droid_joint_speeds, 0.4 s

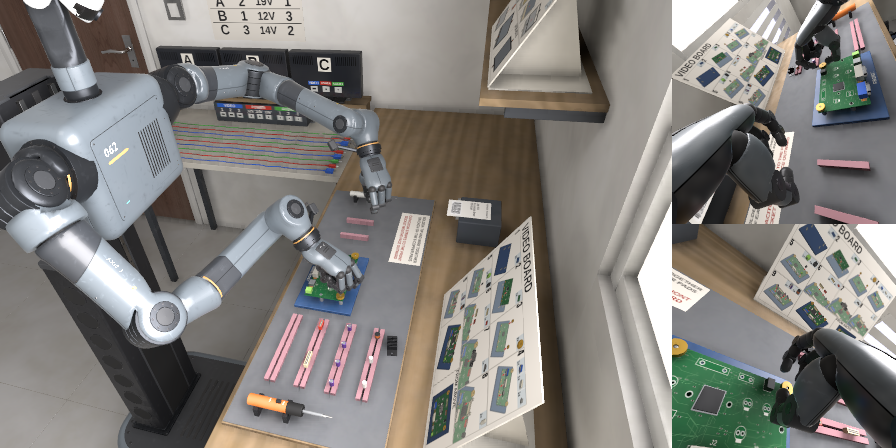R joints 35 14 -69 94 -3 -92 91, 512 55 860, 5 -2 -100, 96 -27 6, 11, tips 17 27 107, 26 65 109, 6 44 75, -13 40 67. L joints 20 75 -31 105 95 -51 -37, 537 313 913, 0 -1 -100, -55 83 0, 16, tips 17 -23 108, 26 -69 109, 6 -44 75, -13 -40 66. Torso joints 713. Base. Camera 752 -691 1653, -24 75 -61, 96 26 -6

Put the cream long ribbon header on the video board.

[-0.26, 0.61, 0.15, 0.60, 0.08, 0.05, -0.11, 0.94, 0.000, 0.005, 0.000, -0.001, -0.005, 0.000, 0.000, -0.003, 0.000, 0.000, 0.000, 0.000, 0.00, 0.00, 0.00, -0.01, 0.01, -0.01, -0.01, 0.83, 0.000, 0.000, 0.000, 0.000, 0.000, 0.000, 0.000, 0.000, 0.000, 0.000, 0.000, 0.000, -0.003, 0.000, 0.000, 0.000]
